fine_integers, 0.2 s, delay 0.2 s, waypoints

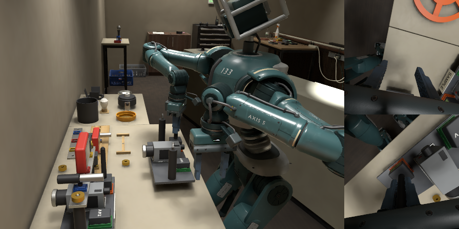R 255 -81 138, 0 1 -100, 46 89 1, 15. L 249 359 202, 0 1 -100, 100 2 0, 57. Base. Camera 480 1034 628, -17 -92 -35, -99 17 4
25538,-8059,13785,-7468,-30508,-127,1502,24873,35924,20242,-21943,-22431,-125,5743,0,0,0

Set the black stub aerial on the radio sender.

25565,-8178,13652,-19677,-24519,-95,1360,24904,35888,20261,-22061,-22348,-97,5743,-24,-2,0
